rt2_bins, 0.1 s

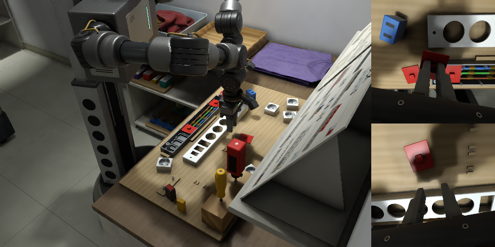R 513 -171 835, -1 0 -100, -22 -98 0, 28. L 475 24 859, 1 0 -100, -56 -83 0, 11. Base. Camera 664 -1133 1659, -25 73 -64, 96 27 -7

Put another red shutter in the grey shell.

0 137 129 124 127 128 130 191 115 116 125 128 129 139 255 128 128 128
